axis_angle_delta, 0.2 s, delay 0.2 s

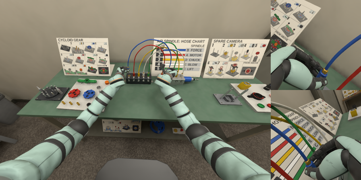R 699 -210 134, 95 8 -29, 7 -100 -4, 10, tips 13 27 104, 17 50 105, 3 49 105. L 699 90 131, 73 -61 -31, -64 -77 2, 10, tips 13 -26 104, 19 -48 106, 4 -49 105. Base. Camera 146 4 515, 67 4 -74, 5 -100 -1

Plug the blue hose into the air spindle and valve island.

right position: 0.9 0.1 -1.1; rotation: 0.12 -0.99 -0.05 0.9; gripper: 0.0; thumb: 0.2 1.7 -0.6; index: -0.1 -1.0 -0.4; middle: 0.1 -0.8 -0.4
left position: 1.0 0.1 -1.2; rotation: 0.03 -1.00 0.00 1.4; gripper: 0.0; thumb: 0.2 -1.4 -0.4; index: -0.2 1.0 -0.4; middle: -0.1 0.5 -0.2
base: 0.0 0.0 0.0
